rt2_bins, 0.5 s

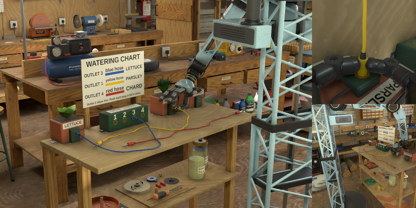R 677 145 44, -25 62 -74, -24 70 67, 6, tips 0 -17 157, 30 94 176, 0 12 159, -30 95 176. Base. Camera -1471 1229 735, 88 -40 -27, -41 -91 0

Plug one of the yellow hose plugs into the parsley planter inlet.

0 121 125 128 128 128 128 255 128 128 128 128 128 128 128 128 128 128 128 128 128 128 128
